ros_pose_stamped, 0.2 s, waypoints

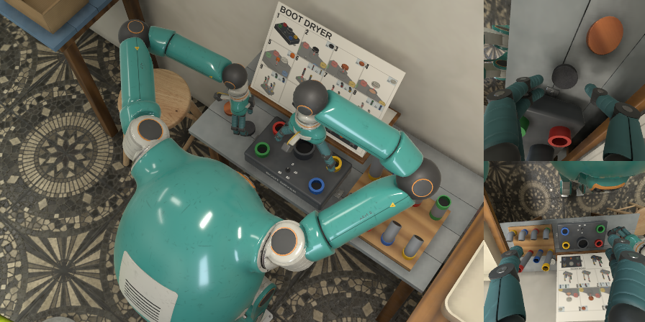R 277 -125 409, 0 0 -100, 0 100 0, 126, tips 0 -75 146, 12 74 147, -12 74 147. L 401 184 55, 2 -9 -100, 93 36 -1, 64, tips 0 41 146, 12 -40 147, -12 -40 147. Base. Camera -292 -485 1701, 31 32 -89, 63 -77 -6
right_pose: {position: {x: 0.2771, y: -0.1249, z: 0.4088}, orientation: {x: 0.000, y: 1.000, z: 0.001, w: 0.001}}
right_gripper: {position: 0.1261}
right_thumb: {thumb_x: 0.0000, thumb_y: -0.0749, thumb_z: 0.1456}
right_index: {index_x: 0.0115, index_y: 0.0736, index_z: 0.1467}
right_middle: {middle_x: -0.0115, middle_y: 0.0736, middle_z: 0.1467}
left_pose: {position: {x: 0.4006, y: 0.1835, z: 0.0552}, orientation: {x: 0.566, y: 0.823, z: -0.032, w: 0.034}}
left_gripper: {position: 0.0636}
left_thumb: {thumb_x: 0.0000, thumb_y: 0.0409, thumb_z: 0.1458}
left_index: {index_x: 0.0115, index_y: -0.0398, index_z: 0.1466}
left_middle: {middle_x: -0.0115, middle_y: -0.0398, middle_z: 0.1466}
base: {forward: 0.0000, left: 0.0000, turn_left: 0.000}

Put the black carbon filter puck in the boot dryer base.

left_pose: {position: {x: 0.4013, y: 0.1827, z: 0.0492}, orientation: {x: 0.566, y: 0.823, z: -0.032, w: 0.034}}
left_gripper: {position: 0.0639}
left_thumb: {thumb_x: 0.0000, thumb_y: 0.0408, thumb_z: 0.1458}
left_index: {index_x: 0.0115, index_y: -0.0402, index_z: 0.1466}
left_middle: {middle_x: -0.0115, middle_y: -0.0402, middle_z: 0.1466}
base: {forward: -0.0002, left: -0.0002, turn_left: 0.000}
